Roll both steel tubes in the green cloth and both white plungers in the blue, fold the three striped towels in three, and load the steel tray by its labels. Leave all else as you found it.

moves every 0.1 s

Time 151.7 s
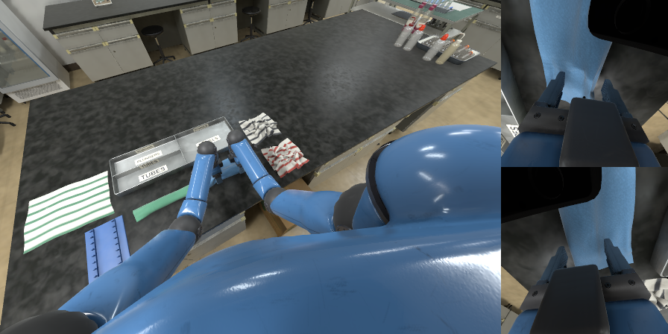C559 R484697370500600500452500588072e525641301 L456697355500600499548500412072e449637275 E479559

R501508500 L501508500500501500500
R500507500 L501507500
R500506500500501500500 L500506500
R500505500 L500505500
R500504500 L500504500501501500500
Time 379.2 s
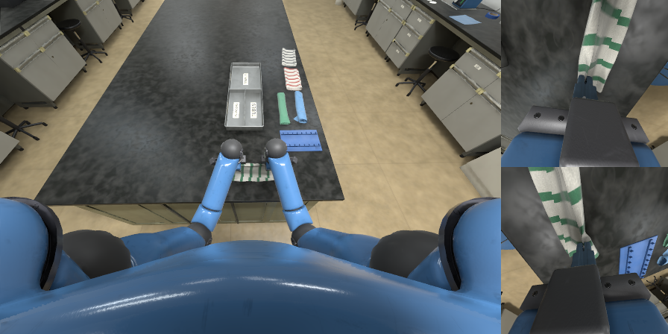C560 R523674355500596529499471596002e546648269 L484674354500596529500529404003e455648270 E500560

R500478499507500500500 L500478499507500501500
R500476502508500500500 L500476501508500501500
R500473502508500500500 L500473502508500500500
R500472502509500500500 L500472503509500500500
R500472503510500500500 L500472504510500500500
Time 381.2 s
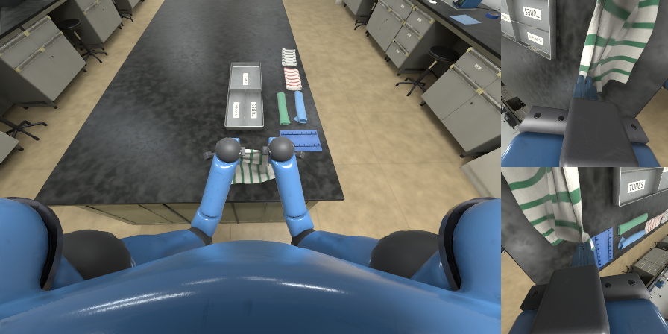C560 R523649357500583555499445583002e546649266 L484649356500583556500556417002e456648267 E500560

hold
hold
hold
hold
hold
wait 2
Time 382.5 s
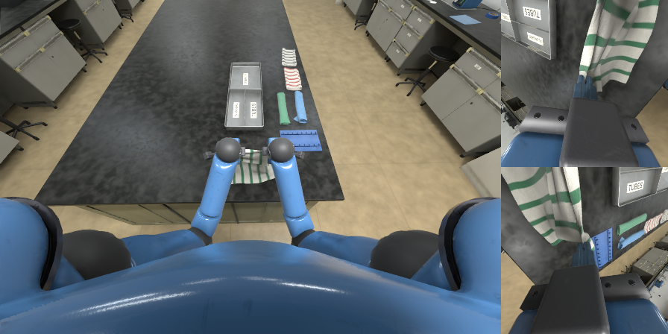C560 R523649357500583556499444583002e546649265 L484649356500583555500555417002e456648267 E500560

hold
hold
hold
hold
hold
R500494501502500500500 L500495500503500500500
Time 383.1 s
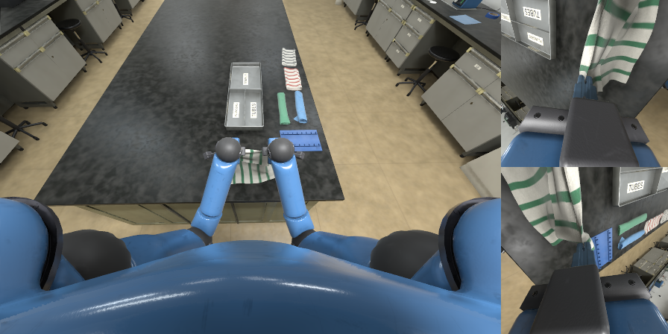C560 R523649357500583556499444583002e546649265 L484648356500583556500556417002e456648267 E500560

R500488501504500500500 L500489501505500500500
R500484501506500500500 L500485501506500500500
R500483501507500500500 L500482501507500501500
R501482501508500500500 L500481501508500501500
R501480502508500500500 L500480502508500500500
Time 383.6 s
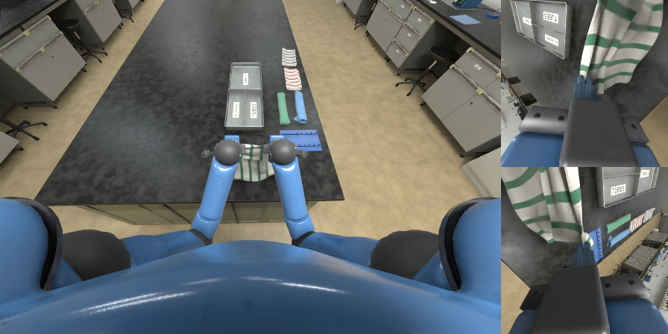C560 R523640357500575566499434575002e546649264 L484639357499575566500566425002e456648266 E500560

R500480502508500500500 L500481502508500500500
R500481502508500500500 L499482502507500500500
R500482503507500500500 L499482503507500500500
R500482505506500500500 L500481505507500500500
R501481508507500500500 L500481507507500500500
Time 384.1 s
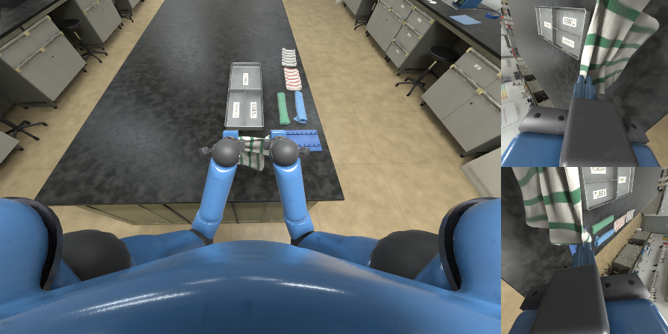C560 R523629360499566575499425566002e546649265 L484629359500566575500575434002e457648266 E500560

R501481510507500500500 L500481510507500500500
R500481512507501500500 L499481513507499500500
R500481514507501500500 L499481514506499500500
R500483513506500500500 L499483513506500500500
R501485512505500500500 L500485512505500500500
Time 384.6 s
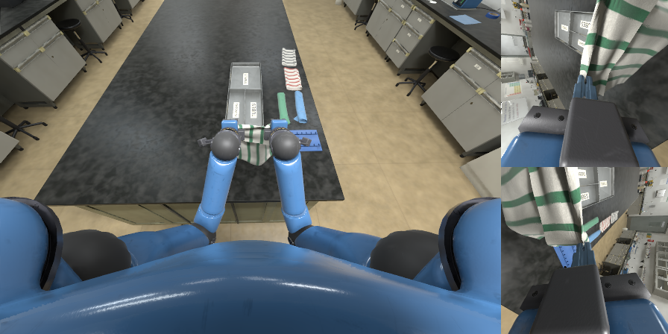C560 R523620366500556583500417556002e544647270 L484620366499557583500583443002e459647271 E500560

R501487510504500500500 L500487510504500500500
R500490508503500500500 L499490508503500500500
R500494505 L499495504502500500500
hold
hold
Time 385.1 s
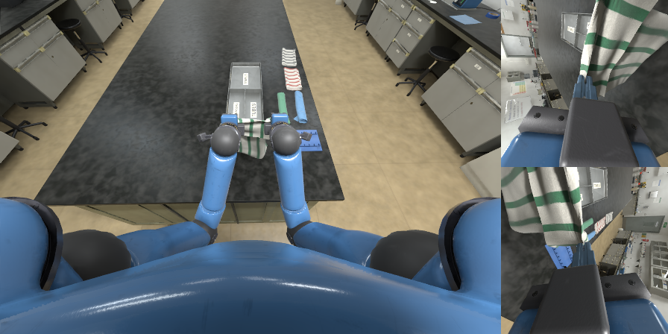C560 R523616369500553585500415553002e543646273 L484616369500553585500585447002e460646274 E500560

hold
hold
hold
hold
hold
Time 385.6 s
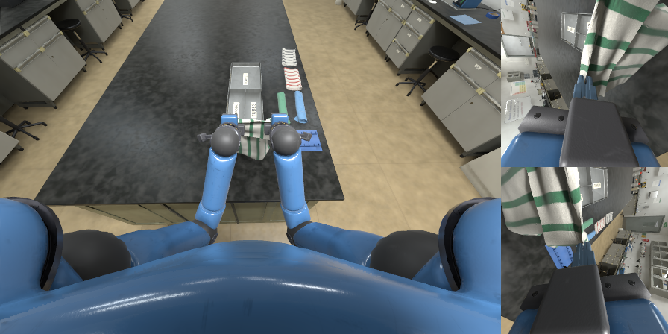C560 R523616369500553585500415553002e543646273 L484616369500553585500585447002e460646273 E500560

hold
hold
hold
B500499500
B499496501
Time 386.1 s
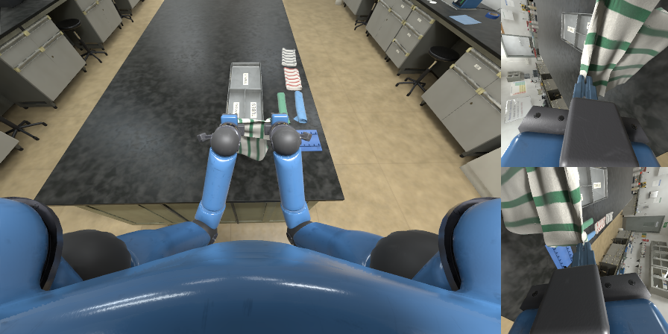C560 R523616369500553585500415553002e543646273 L484616369500553585500585447002e460646274 E500560

B498492503
L501499500 B497487505
B496482506
B494477508
B493473510
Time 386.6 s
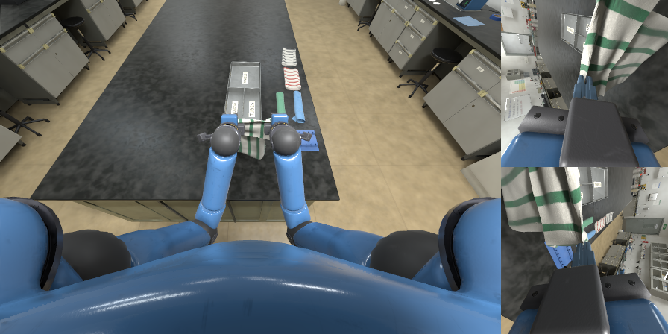C560 R523616369500554584500416554002e542646273 L484616369500553585500585447002e459646274 E500560

B492469511
B491465512
B490461514
B490458515
B489455516
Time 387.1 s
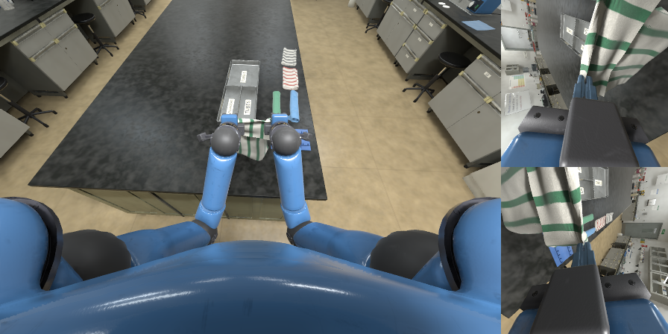C560 R523616369500553585500415553002e541646273 L484616369500553585500585447002e458646275 E500560

B489452517
B488449518
B487448518
B487447519
B487445520
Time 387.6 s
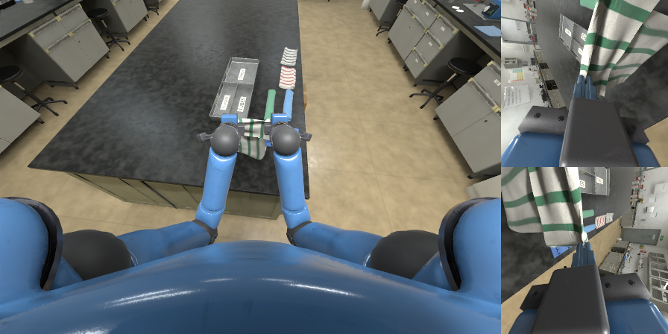C560 R523616369500553585500415553002e540646273 L484616369500553585500585447002e458646275 E500560

B487443520
B486444520
B486444520
B487445520
B487445519
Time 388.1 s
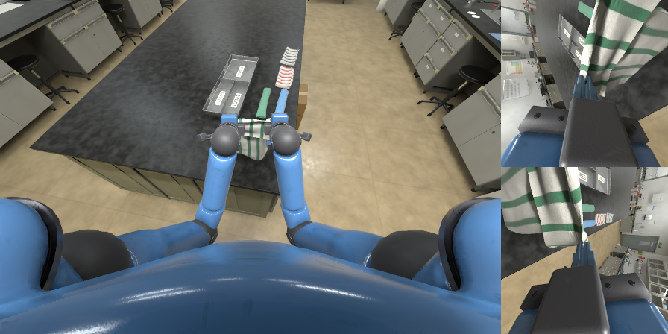C560 R523616369500553585500415553002e540646274 L484616369500553585500585447002e457646275 E500560

B487447519
B488448519
B488451518
B489453516
B489456515
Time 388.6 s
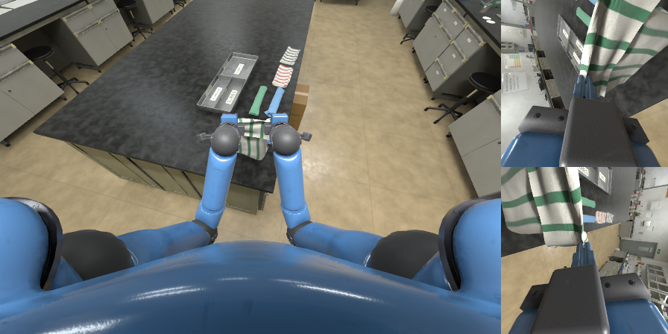C560 R523616369500553585500415553002e540646273 L484616369500553585500585447002e458646275 E500560

B490459515
B491463514
B492466512
B492470510
B493475509
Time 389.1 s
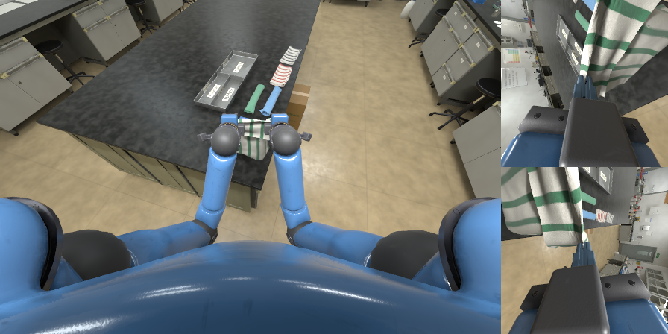C560 R523616369500553585500415553002e541646273 L484616369500553585500585447002e459646274 E500560

B495480508
B496484506
B497488504
B498493502
hold
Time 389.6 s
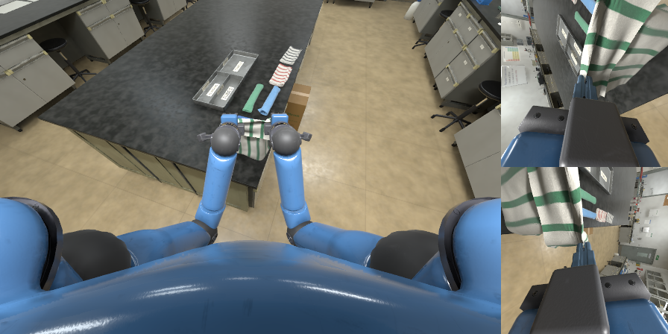C560 R523616369500553585500415553002e542646273 L484616369500553585500585447002e460646274 E500560

B501495503
B503488507
B504480512
B505473516
B506466520
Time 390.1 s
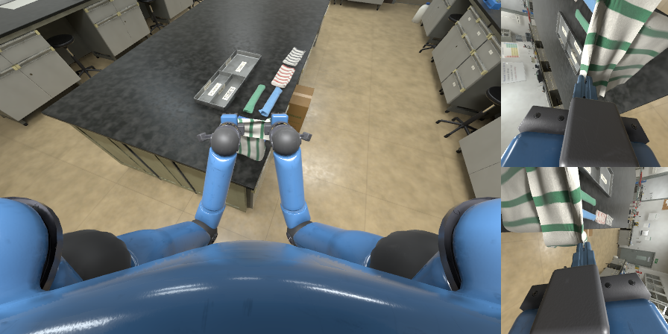C560 R523616369500553585500415553002e542646272 L484616369500553585500585447002e459646274 E500560

B507459524
B509453527
B510449530
B512445534
B513440536
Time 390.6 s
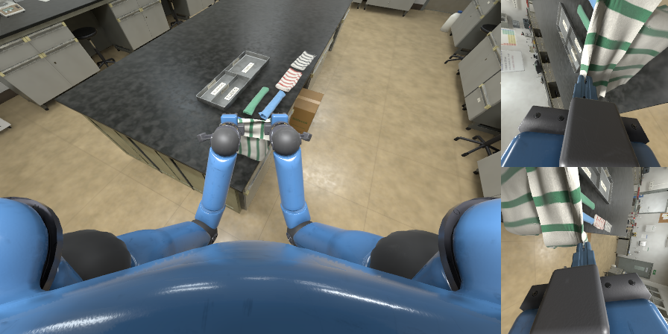C560 R523616369500553585500415553002e540646272 L484616369500553585500585447002e458646274 E500560

B513436538
B514434539
B514433541
B515432541
B515431542
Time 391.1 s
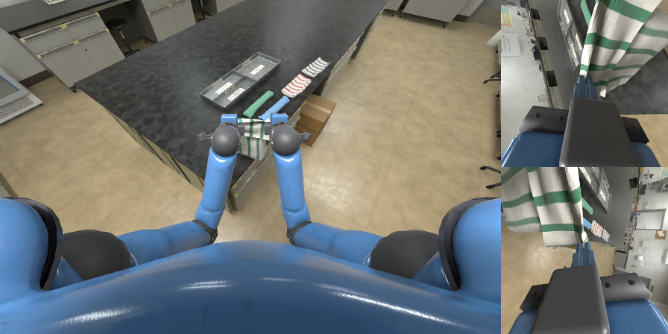C560 R523616370500553585500415553002e540646272 L484616369500553585500585447002e457646274 E500560

B515431541
B514433540
B513435539
B513438538
B512441535
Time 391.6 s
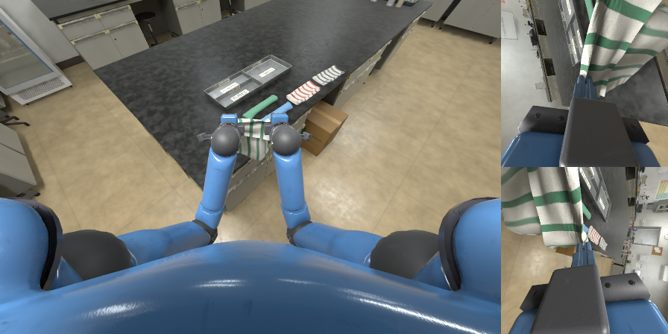C560 R523616369500553585500415553002e540646272 L484616369499553585500585447002e457646274 E500560

B511446532
B510451529
B509456526
B507462523
B505469519
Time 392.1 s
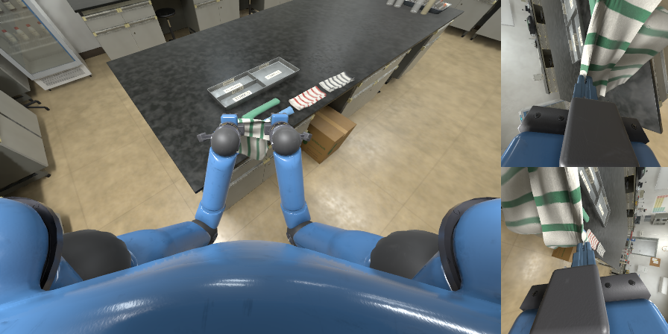C560 R523616369500553585500415553002e541646272 L484616369499553585500585447002e458646274 E500560

B504476514
B503483510
B502491506
B501496503
B503495503
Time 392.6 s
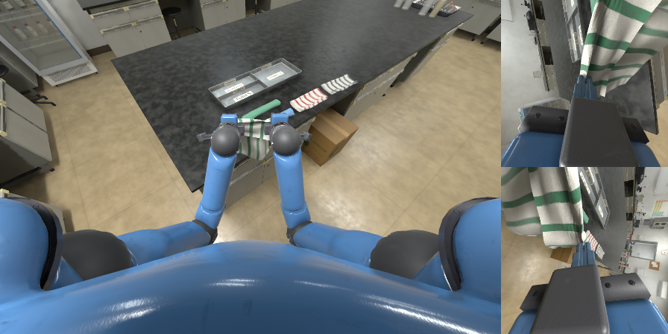C560 R523616369500553585500415553002e543646273 L484616369500553585500585447002e460646274 E500560

B506489506
B510482509
B513474513
B516468517
R503501501 B520463520
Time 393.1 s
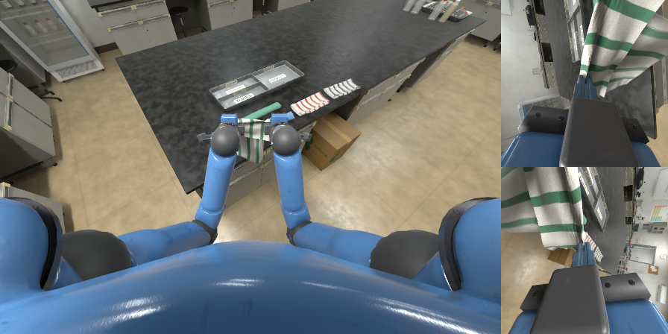C560 R523616369500553585500415553002e541646272 L484616369500553585500585447002e458646273 E500560

B523458522
B525454525
B527450528
B530447529
B532443531
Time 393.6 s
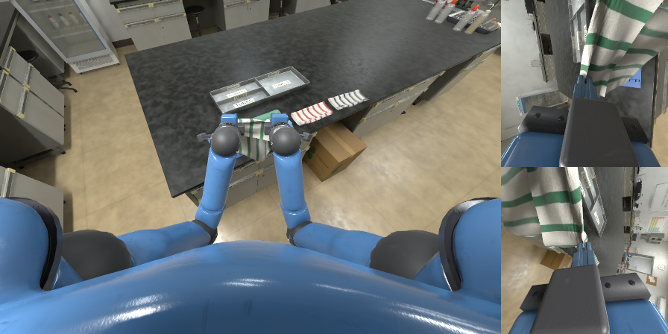C560 R523616369500553585500415553002e540647271 L484616369500553585500585447002e458646273 E500560

B533440532
B533439533
B534439534
B535438534
B534438534
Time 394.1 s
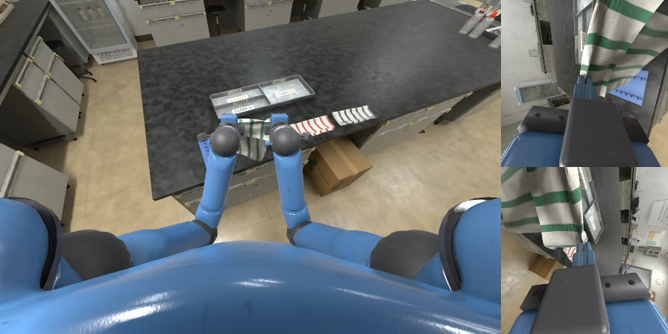C560 R523616369500553585500415553002e540647271 L484616369500553585500585447002e457646273 E500560

B533440533
B532442532
B531444530
B529447529
B527451527
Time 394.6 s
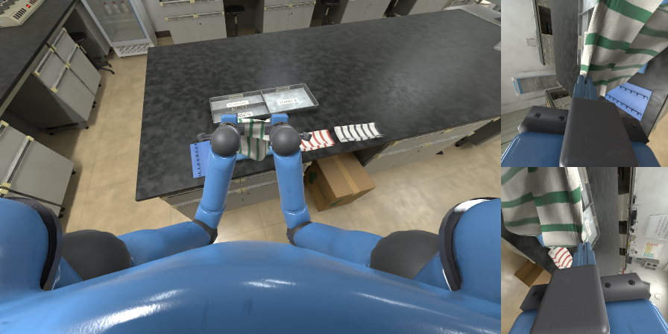C560 R523616369500553585500415553002e540646271 L484616369499553585500585447002e457646273 E500560

B524456524
B521461521
B518466518
B516471516
B512477512
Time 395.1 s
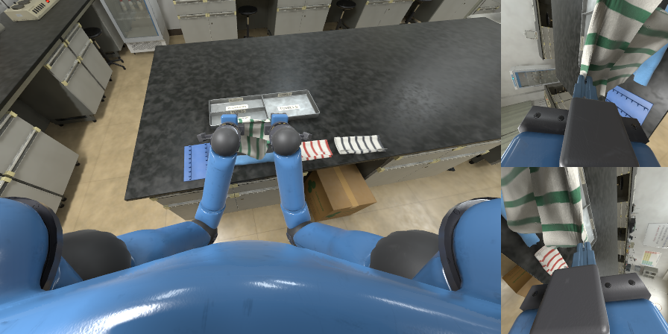C560 R523616369500553585500415553002e541646272 L484616369499553585500585447002e459646273 E500560

B508484509
B505491505
B502496502
B503492501
B507481504
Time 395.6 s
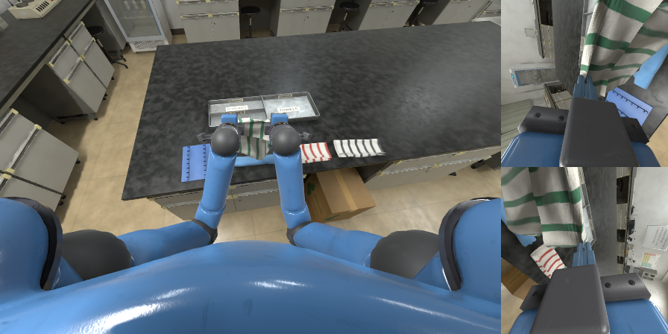C560 R524616370500553585499415553002e544647273 L484616369500553585500585447002e461646274 E500560

B512468507
B516457509
B520449510
B522444511
B523442512
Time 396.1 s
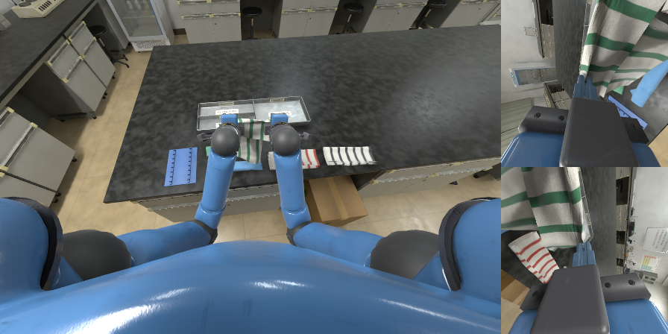C560 R523616369500553585500415553002e539646271 L484616369499553585500585447002e456646272 E500560

B522443513
B521446512
B519451511
B516458509
B512467507
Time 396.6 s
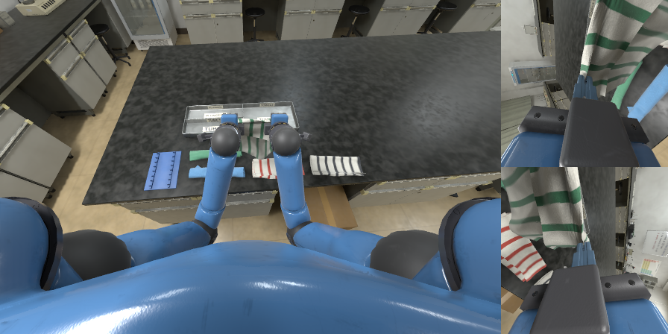C560 R523616369499554584500416554002e540646271 L483616369499553585500585447002e457646273 E500560

B508478505
B504490502
hold
hold
hold
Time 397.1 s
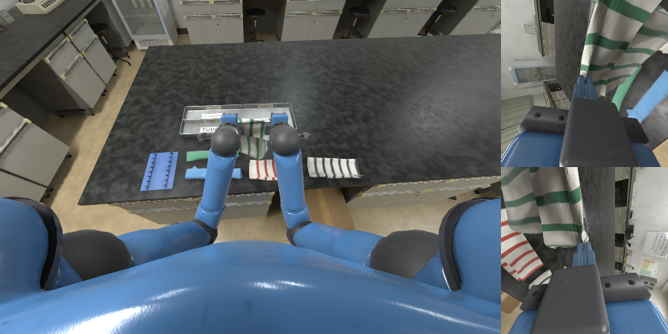C560 R523616369500553585500415553002e544646273 L484616369500553585500585447002e461646274 E500560

hold
hold
hold
hold
hold
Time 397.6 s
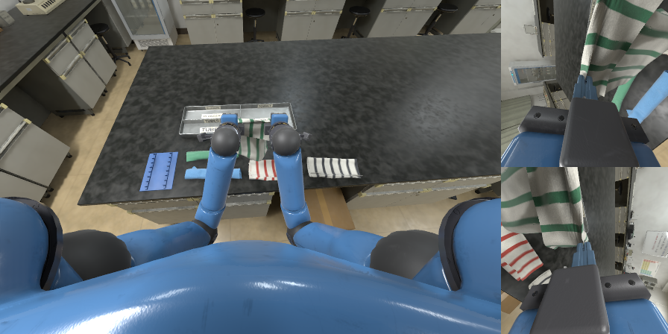C560 R523616369500553585500415553002e543646273 L484616369499553585500585447002e460646274 E500560

hold
hold
hold
hold
hold
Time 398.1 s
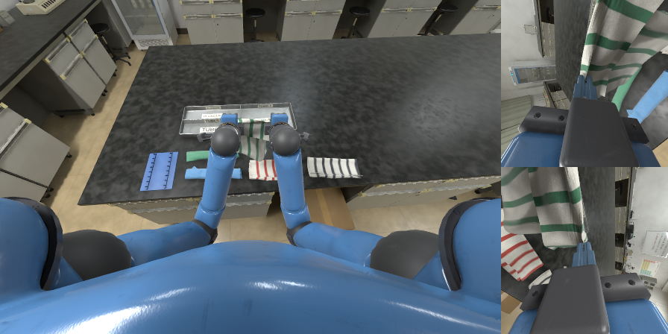C560 R523616369500553585500415553002e543646273 L484616369500553585500585447002e460646274 E500560

hold
hold
hold
hold
hold
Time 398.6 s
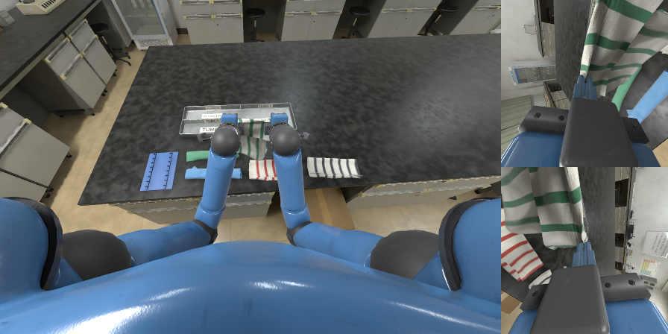C560 R523616369500553585500415553002e543646273 L484616369500553585500585447002e460646274 E500560

hold
hold
hold
hold
hold
